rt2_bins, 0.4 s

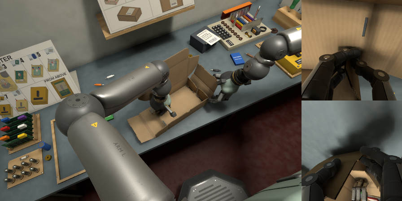R 508 -124 77, 37 26 -89, -92 25 -30, 39, tips 0 -31 145, 23 25 146, 0 26 146, -23 38 146. L 552 129 22, 14 3 -99, -19 98 0, 0, tips 0 4 142, 23 6 140, 0 -11 147, -23 -1 144. Base. Camera 179 243 763, 51 -11 -85, -38 -92 -11

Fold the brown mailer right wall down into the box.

0 127 133 126 127 132 114 146 128 120 129 128 138 128 128 137 128 128 132 128 128 127 130 128 128 128 255 128 128 128 128 128 128 128 128 128 128 128 128 128 128 128
